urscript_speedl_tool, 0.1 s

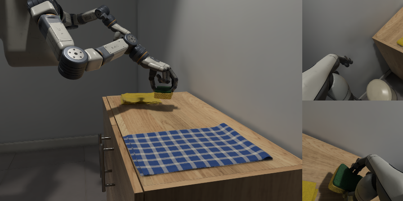R 51 232 1054, 18 98 -4, 97 -18 -16, 49, tips 15 14 124, 24 77 126, 7 78 126, -10 40 64, -21 39 58. L -141 112 1487, 4 100 0, -100 4 -4, 96, tips 15 12 123, 24 -106 124, 7 -106 125, -9 -41 66, -21 -39 59. Camera 309, 0 25 97, 100 0 0

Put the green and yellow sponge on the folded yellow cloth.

speedl(in_tool([0.158, -0.158, -0.037, 0.03, 0.17, -0.54]), a=5) # right
rq_move(166) # right
set_thumb([0.000, 0.000, 0.000]) # right
set_index([0.000, 0.000, 0.000]) # right
set_middle([0.000, 0.000, 0.000]) # right
set_ring([0.000, 0.000, 0.000]) # right
set_little([0.000, 0.000, 0.000]) # right
speedl(in_tool([0.000, 0.000, 0.000, 0.00, 0.00, 0.00]), a=5) # left
rq_move(0) # left
set_thumb([0.000, 0.000, 0.000]) # left
set_index([0.000, 0.000, 0.000]) # left
set_middle([0.000, 0.000, 0.000]) # left
set_ring([0.000, 0.000, 0.000]) # left
set_little([0.000, 0.000, 0.000]) # left
